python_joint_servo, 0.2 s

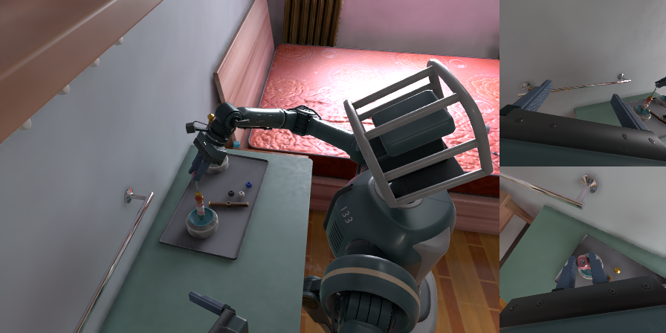R joints 79 32 -60 91 -102 78 5, 571 -66 1039, 37 46 -80, 77 -64 -1, 24. L joints -1 42 59 142 -105 77 -5, 367 394 1157, 98 -16 -14, -19 -97 -16, 110. Torso joints 352. Base. Camera 151 594 1769, 26 -69 -68, -94 -34 0
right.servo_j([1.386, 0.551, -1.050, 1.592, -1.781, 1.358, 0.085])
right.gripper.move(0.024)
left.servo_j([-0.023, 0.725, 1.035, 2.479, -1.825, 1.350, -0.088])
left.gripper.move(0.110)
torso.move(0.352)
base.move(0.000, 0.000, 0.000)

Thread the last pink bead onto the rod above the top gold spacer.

right.servo_j([1.377, 0.553, -1.053, 1.596, -1.786, 1.350, 0.085])
right.gripper.move(0.000)
